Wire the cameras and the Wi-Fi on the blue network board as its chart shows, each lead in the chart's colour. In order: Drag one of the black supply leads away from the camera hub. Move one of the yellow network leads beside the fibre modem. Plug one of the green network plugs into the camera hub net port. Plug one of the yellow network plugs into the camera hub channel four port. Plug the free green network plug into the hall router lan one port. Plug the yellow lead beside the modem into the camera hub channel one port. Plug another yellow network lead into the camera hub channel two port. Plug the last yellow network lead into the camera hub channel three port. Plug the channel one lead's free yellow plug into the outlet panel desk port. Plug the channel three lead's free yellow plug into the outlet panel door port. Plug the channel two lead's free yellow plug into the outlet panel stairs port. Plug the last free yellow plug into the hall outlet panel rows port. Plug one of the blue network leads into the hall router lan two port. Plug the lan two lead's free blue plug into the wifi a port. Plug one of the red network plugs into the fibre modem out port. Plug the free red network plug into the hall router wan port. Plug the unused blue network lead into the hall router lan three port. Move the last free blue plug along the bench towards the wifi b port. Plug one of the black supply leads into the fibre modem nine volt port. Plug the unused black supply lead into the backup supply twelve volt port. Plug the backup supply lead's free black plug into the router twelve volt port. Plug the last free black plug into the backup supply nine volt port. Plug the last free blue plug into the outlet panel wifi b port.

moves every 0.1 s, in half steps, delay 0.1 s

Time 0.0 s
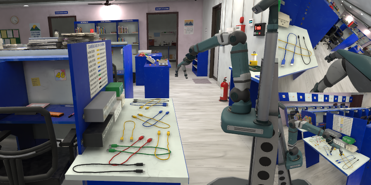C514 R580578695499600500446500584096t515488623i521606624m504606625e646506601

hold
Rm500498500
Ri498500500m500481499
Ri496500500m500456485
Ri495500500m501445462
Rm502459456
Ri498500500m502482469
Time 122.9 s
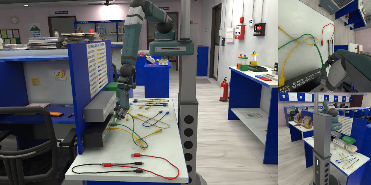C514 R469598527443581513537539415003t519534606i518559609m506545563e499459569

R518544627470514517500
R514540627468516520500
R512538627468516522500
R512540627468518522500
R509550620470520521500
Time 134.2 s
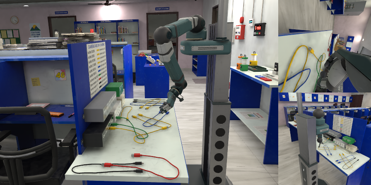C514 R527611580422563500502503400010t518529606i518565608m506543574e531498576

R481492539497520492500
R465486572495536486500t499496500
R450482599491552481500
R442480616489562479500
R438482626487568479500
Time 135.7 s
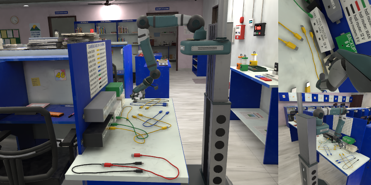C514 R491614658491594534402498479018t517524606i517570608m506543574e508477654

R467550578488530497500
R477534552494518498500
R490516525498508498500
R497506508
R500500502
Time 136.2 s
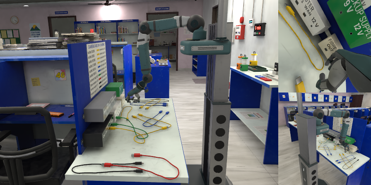C514 R484625675501597526400500503018t517524606i517570608m506543574e511485665

hold
hold
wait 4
R502502498
hold
hold
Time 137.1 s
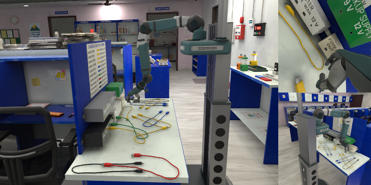C514 R484625675501597526400500503018t517524606i517570608m506543574e511485665

hold
R494510498500500500500t501505500i501495500
R490524495500498500500
R487536493i501495500
R490542495500498500500t500502500i500496500
R494536496
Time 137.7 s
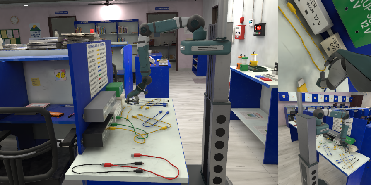C514 R482630674500597526400500502010t518529606i518565608m506543574e511492664

R498524498t500501500
Rt500499499i500498499
R500504500t500502498i501495498m500500498
Rt500506497i501493497m500500497
Rt500507497i501493497m500500497
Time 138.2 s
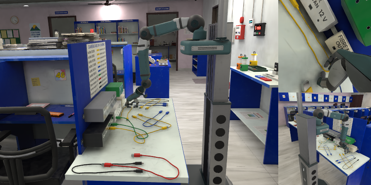C514 R481635674500597526400500501006t518531605i518560606m506543573e511495663

Rt500503502i500498502m500500502
Rt500501503i500499503
Rt500501502i500499503
Rt500502501i500497502
Rt500503500i500497501
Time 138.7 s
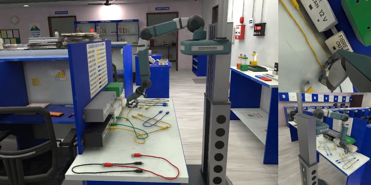C514 R481635674500597526400500501000t518536606i519555607m507543574e511495663

Rt500504500i500497501
Rt500504500i500496500
Rt500504500
Rt500505499i501496499
Rt500502498i500498499
Rt501504497i501495498m500500498
Rt501506496i501494496m500500497
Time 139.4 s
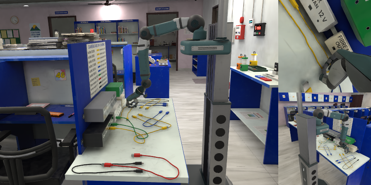C514 R481634674500597526400500501000t518539607i519552608m507543573e511494663

Ri501494497m500500497
Rm500500497
Rm500500497
Rm500500497
Rm500500497
R502498500m500500497
R502492500m500500497
R500480502m500500497
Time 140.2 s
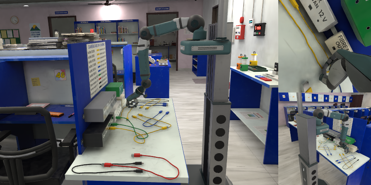C514 R482634674500597526400500501000t518539607i519552608m507543566e511494663

R500466500t501505497i501496498m500501498
R502452494t500503498i500497499
R503440490500498500500m500501501
R507428482500496500500t500504498
R510418475500494500500i501496498
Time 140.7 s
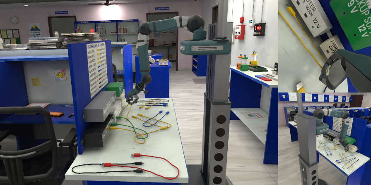C514 R482623672500597526400500500000t518538607i519552608m507544564e510481662

R510412469500494500500t501505497
R508410463500492498500t501506497i501495497m500500499
R501414458500490498500
R497416452500488500500t501507496i501494496m500500498
R497418448500486500500
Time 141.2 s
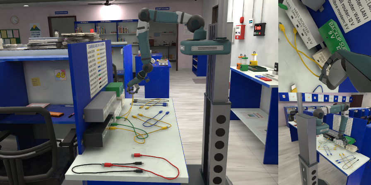C514 R484600663498597526400500493000t518539607i519552608m507545564e511458655

R496418446500486500500
R494420446500486498500
R494418444500486498500
R494418444500486500500
R494418444498486500500
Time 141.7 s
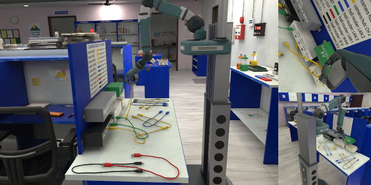C514 R482579650495596526402500480000t518539607i519552608m507545563e519437644

R496420446498488500500
R498418446500486500500
R505418448500486500500
R509416447500486498500
R513418447500488498500
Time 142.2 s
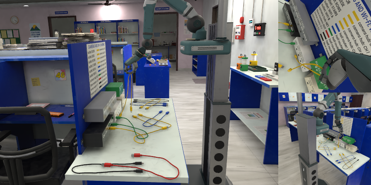C514 R482560638491596525405499469000t518539607i519552608m507545563e530422637

R513418447498488500500
R513420449500488500500
R511426453500488498500
R508444463500490498500
R506462474500494500500t501506497i501495497
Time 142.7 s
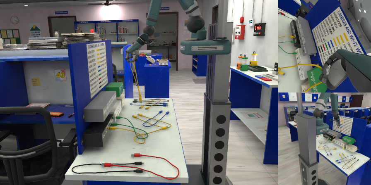C514 R485539625489597524409500459000t518539607i519552608m507545563e551407631

R503482486t501504498i501497498
Rm500500502
hold
R500500498500500500500m500500503
R500500500
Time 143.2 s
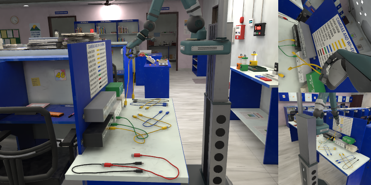C514 R486534622488597523410500456000t518539607i520552608m507545565e556404631

hold
hold
hold
Rt500503498
hold
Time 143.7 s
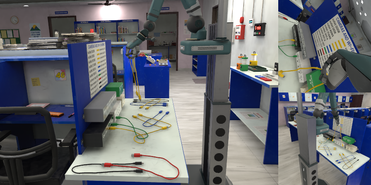C514 R486534622488597523410500456000t518539607i520552608m507545566e556404631

hold
Rm500499501
hold
hold
hold
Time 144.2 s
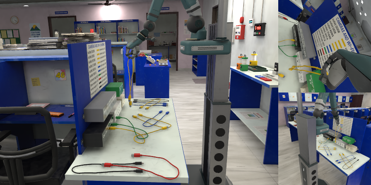C514 R486534622488597523410500456000t518539606i520552608m507544567e556404631

hold
hold
hold
hold
hold
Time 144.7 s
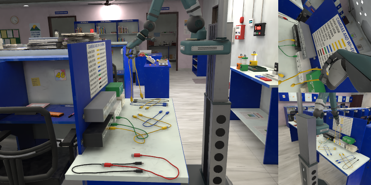C514 R486534622488597523410500456000t518539606i520552608m507544567e556404631

hold
hold
hold
hold
hold
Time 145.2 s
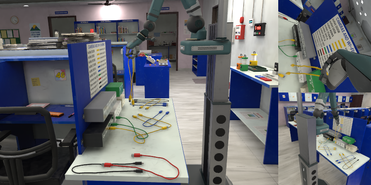C514 R486534622488597523410500456000t518539606i520552608m507544567e556404631

hold
hold
hold
hold
hold
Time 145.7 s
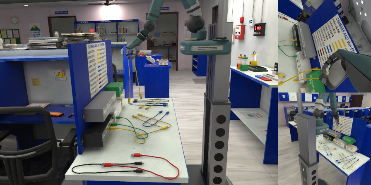C514 R486534622488597523410500456000t518539606i520552608m507544567e556404631

hold
hold
hold
hold
hold
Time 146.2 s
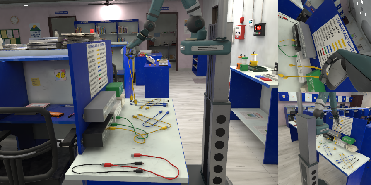C514 R486534622488597523410500456000t518539606i520552608m507544567e556404631

hold
hold
hold
hold
hold
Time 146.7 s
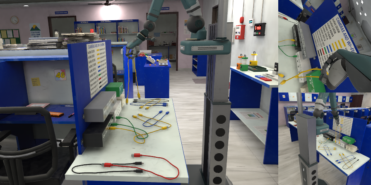C514 R486534622488597523410500456000t518539606i520552608m507544567e556404631

hold
hold
hold
hold
hold
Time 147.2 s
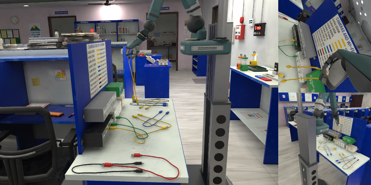C514 R486534622488597523410500456000t518539606i520552608m507544567e556404631

hold
hold
hold
hold
hold
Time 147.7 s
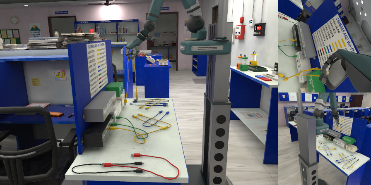C514 R486534622488597523410500456000t518539606i520552608m507544567e556404631

hold
hold
hold
hold
hold
